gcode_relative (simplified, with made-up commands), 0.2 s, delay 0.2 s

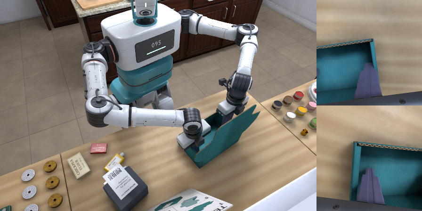R 519 -57 15, 2 22 -97, 5 97 22, 0. L 517 111 54, 0 0 -100, 2 100 0, 0. Base. Camera 802 -448 826, -54 37 -75, 58 82 -1

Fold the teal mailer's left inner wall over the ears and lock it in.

T2 G91 G1 X0.2 Y-0.2 Z-6.3
